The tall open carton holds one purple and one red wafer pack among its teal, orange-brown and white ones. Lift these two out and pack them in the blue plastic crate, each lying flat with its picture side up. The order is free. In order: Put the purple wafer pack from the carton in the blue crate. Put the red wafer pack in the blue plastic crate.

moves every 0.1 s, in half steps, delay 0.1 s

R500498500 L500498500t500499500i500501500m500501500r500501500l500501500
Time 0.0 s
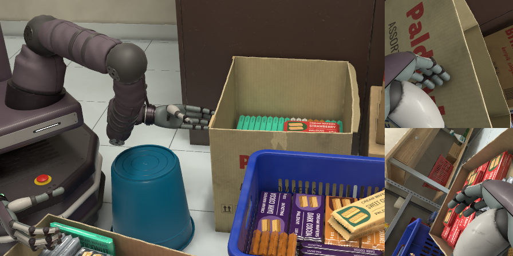C531 R416706511599492509510510401114t515476637i521609641m504609641r487610636l472611618e326635496 L499715624583497444446468422114t515524637i521391641m504391641r487390636l472389618e455646575

L498474511501496498500t500489502i500512500m500512500r500512500l501510503
L494434529506490494500
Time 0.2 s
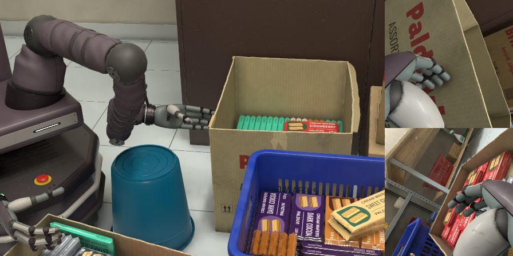C531 R416706510599492509510510401114t515476637i521609641m504609641r487610636l472611618e326635496 L499715624583497444446468422114t515523638i521392641m504391640r487391636l472390619e455646575

L497398545512482488500t500493502i500501500m500499500r500505500l500505501e493422503
L502382550518476483500t500485502i500504501m500501500r500503500l500503500e488410504
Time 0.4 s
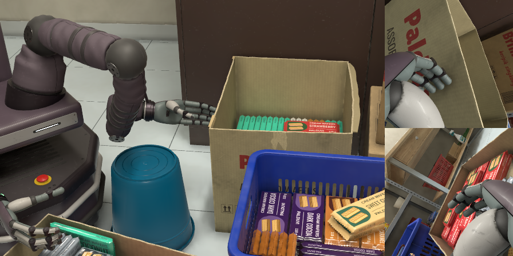C531 R416706510599492509510510401114t515476637i521609641m504609641r487610636l472611618e326634496 L499710626584497446448470420098t515514639i521402641m504401641r487401636l473398621e455643575

L514388546522472478500t500497501i500501500e482412503
L523402539526470476500t500486502i500510500m500508500e482424506
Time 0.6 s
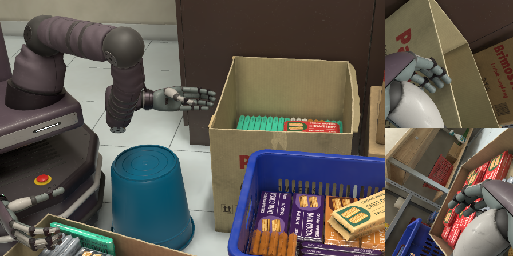C531 R416706510599492509510510401114t515476637i521609641m504609641r487610636l472611618e326634496 L499700631588495452452477415093t515508641i521401641m504398641r487401636l473400621e454636575

L532420533528468477500t501476501i499515500m500510500e480436502
L537434527528468480500t501467499i499518499m500510499
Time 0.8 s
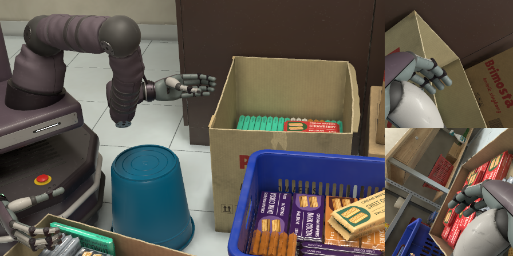C531 R416706510599492509510510401114t515476637i521609641m504609641r487610636l472611618e326635496 L501692634591493459458487410084t515503642i521406641m504403641r488403636l473401621e453629576

L543446526529466483500t500515497i500495499m500499500
L547454523530464485500
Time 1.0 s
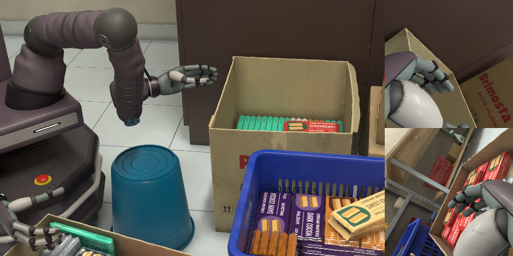C531 R416706510599492509510510401114t515476637i521609641m504609641r487610636l472611618e326634496 L505686637594491467467496406052t516481642i520418641m504410640r488403636l473401621e451624576

L549462523528462489500i501487500
L550470521526460492500m500498500
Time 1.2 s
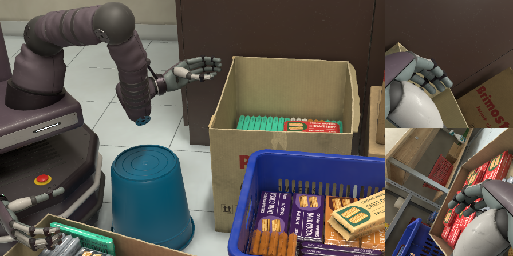C531 R416706510599492509510510401114t515476637i521609641m504609641r487610636l472611618e326634496 L509683640597490476477506403088t515508640i521406640m504405641r488403636l473401621e450621576

L552474522524460498500
L551480524522458502500
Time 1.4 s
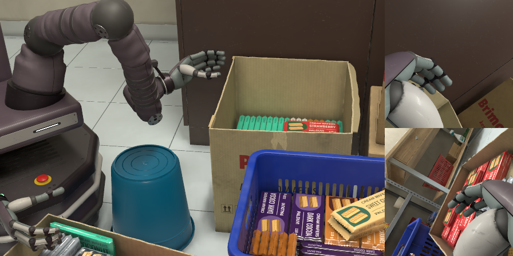C531 R416706510599492509510510401114t515476637i521609641m504609641r487610636l472611618e326634496 L513680642598489486488514402093t515512639i521404641m504404641r488403636l473401621e450618577

L552484522519456507500
L552488522517456510500
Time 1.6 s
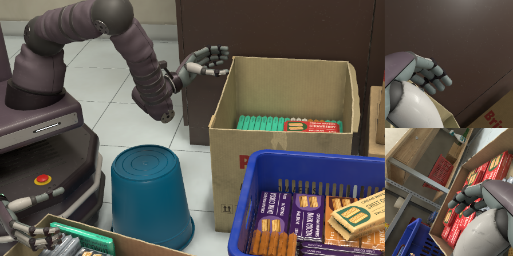C531 R416706510599492509510510401114t515476637i521609641m504609641r487610636l472611618e326634496 L517679644599490497499520402093t515512639i521404641m504404641r488403636l473401621e450616578

L555494521514456515500
L556498520510458518500
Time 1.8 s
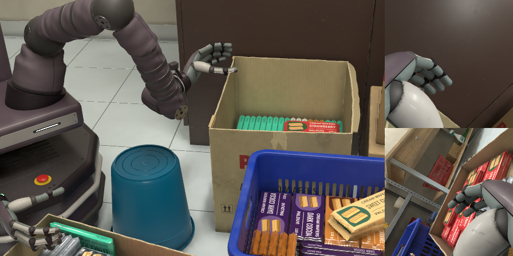C531 R416706510599492509510510401114t515476637i521609641m504609641r487610636l472611618e326634496 L522678647599493510511525404093t515512639i521404641m504404641r488403636l473401621e450614580

L555506517507460523500
L556510512502462527500
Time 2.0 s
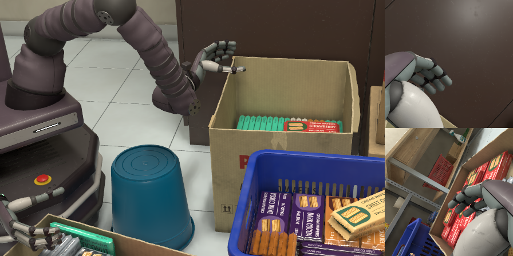C531 R416706510599492509510510401114t515476637i521609641m504609641r487610636l472611618e326634496 L526678649598497522522529407094t515512639i521404641m504404641r488403636l473401621e451612583

L557516511499464532500
L557520506494468536500
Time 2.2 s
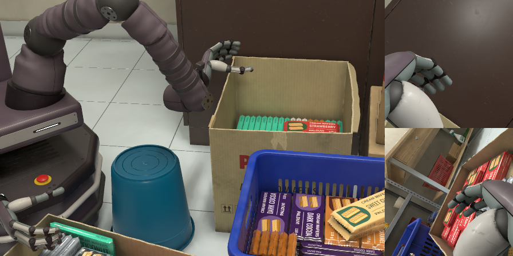C531 R416706510599492509510510401114t515476637i521609641m504609641r487610636l472611618e326634496 L531680651594505533530531410094t515512639i521404641m504404641r488403636l473401621e453610586

L558528500491472539500
L559532496487478541500
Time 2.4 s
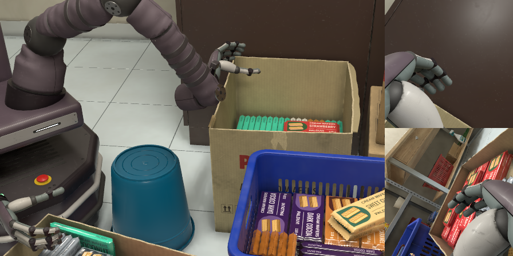C531 R416706510599492509510510401114t515476637i521609641m504609641r487610636l472611618e326634496 L535682652590515542535533412094t515512639i521404641m504404641r488403636l473401621e454609589

L560540489484484542500
L559542484483488544500
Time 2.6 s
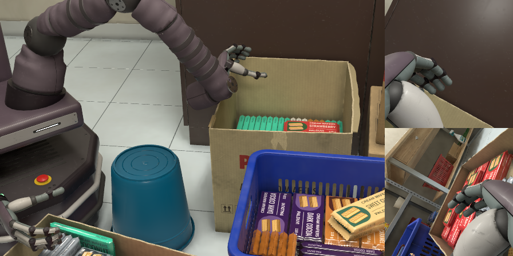C531 R416706510599492509510510401114t515476637i521609641m504609641r487610636l472611618e326634496 L540686652584526547537534414094t515512639i521404641m504404641r488403636l473401621e456608593

L559548475480494544500
L560550471479500543500
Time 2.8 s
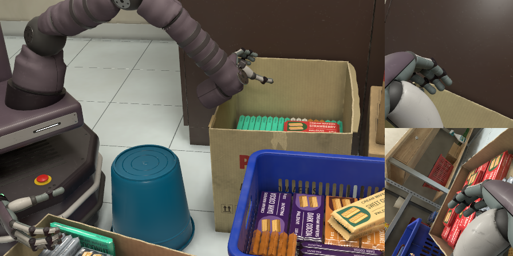C531 R416706510599492509510510401114t515476637i521609641m504609641r487610636l472611618e326634496 L545690650579539548536534413094t515512639i521404641m504404641r488403636l473401621e459608597

L560556466477506542500
L559560463477510542500
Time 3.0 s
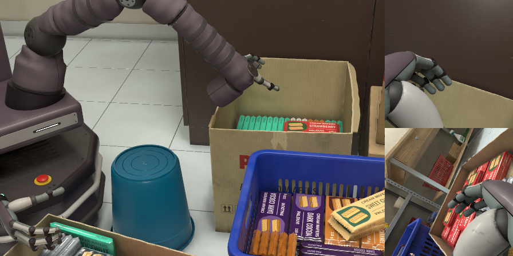C531 R416706510599492509510510401114t515476637i521609641m504609641r487610636l472611618e326634496 L550696648573551546532533411094t515512639i521404641m504404641r488403636l473401621e461608600

L558562458476514539500
L557564455476520539500
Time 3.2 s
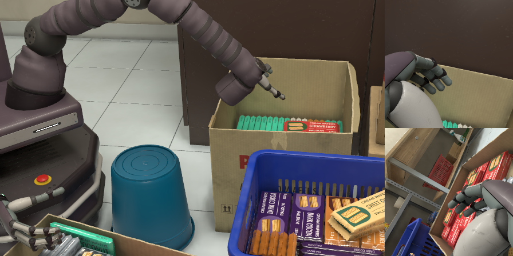C531 R416706510599492509510510401114t515476637i521609641m504609641r487610636l472611618e326634496 L554701644567562540526531408094t515512639i521404641m504404641r488403636l473401621e463610603

L556568454476524537500
L553572455475526534500
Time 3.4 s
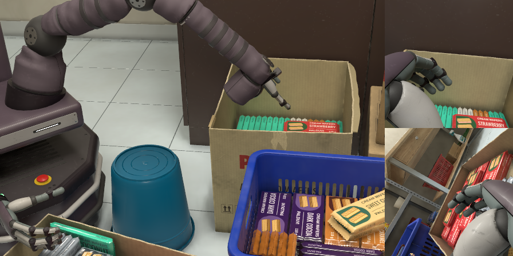C531 R416706510599492509510510401114t515476637i521609641m504609641r487610636l472611618e326634496 L559708640562572532518527405094t515512639i521404641m504404641r488403636l473401621e466612607

L550578455476528532500
L547584456475530529500
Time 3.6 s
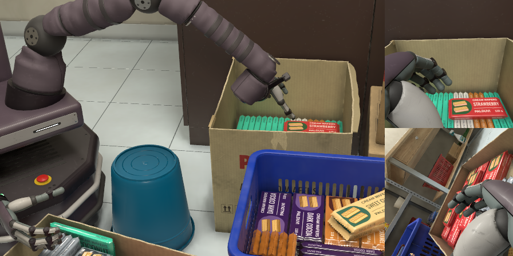C531 R416706510599492509510510401114t515476637i521609641m504609641r487610636l472611618e326634496 L563714636556580522509521403094t515512639i521404641m504404641r488403636l473401621e468615610

L545592460475534527500
L543600467474534524500
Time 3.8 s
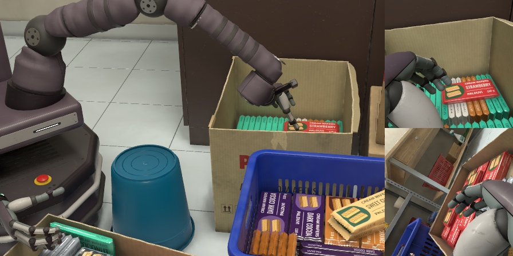C531 R416706510599492509510510401114t515476637i521609641m504609641r487610636l472611618e326634496 L567722631550586512499515401094t515512639i521404641m504404641r488403636l473401621e471619613

L532582477478528517500
L519550488
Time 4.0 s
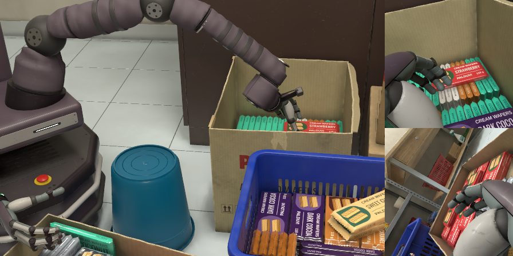C531 R416706510599492509510510401114t515476637i521609641m504609641r487610636l472611618e326634496 L570731628545589501489507401094t515512639i521404641m504404641r488403636l473401621e474624617

L506518494493508503500
hold
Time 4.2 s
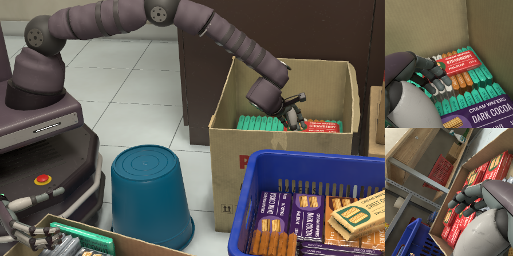C531 R416706510599492509510510401114t515476637i521609641m504609641r487610636l472611618e326634496 L572735627542591496484503401094t515512639i521404641m504404641r488403636l473401621e476628620

hold
hold
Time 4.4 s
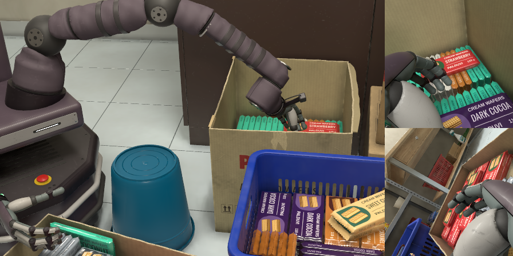C531 R416706510599492509510510401114t515476637i521609641m504609641r487610636l472611618e326634496 L572735627542591495483503401094t515512639i521404641m504404641r488403636l473401621e476628620

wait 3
L498494499
hold
hold
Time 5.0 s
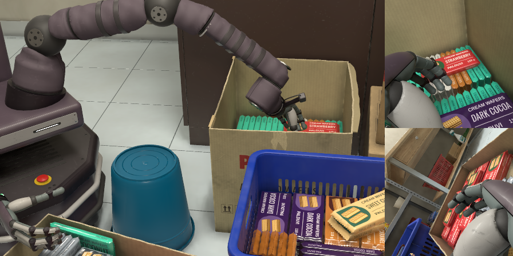C531 R416706510599492509510510401114t515476637i521609641m504609641r487610636l472611618e326634496 L572735627542591495483503401094t515512639i521404641m504404641r488403636l473401621e476628621

hold
L503502502t500498500i500501500m500501500r500501500
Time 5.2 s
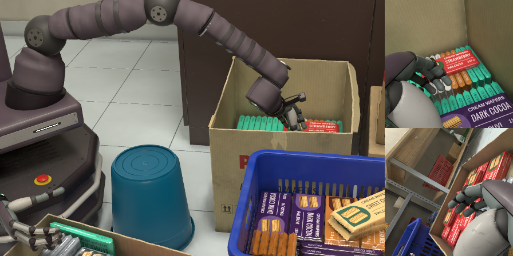C531 R416706510599492509510510401114t515476637i521609641m504609641r487610636l472611618e326634496 L572735627542591495483503401094t515512639i521404641m504404641r488403636l473401621e476628620

L522526499498500503500t500495501i500502500r500502500l500502500
L544556496498502508500t500491501i500505500m500502500
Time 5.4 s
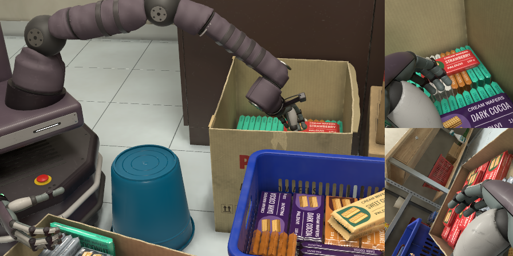C531 R416706510599492509510510401114t515476637i521609641m504609641r487610636l472611618e326634496 L572735627542591495483503401092t515511639i521404641m504404641r488403636l473401621e476628620

L555578494497502510500t499500500i500501500m500501500
L553584497498502508500t500503499
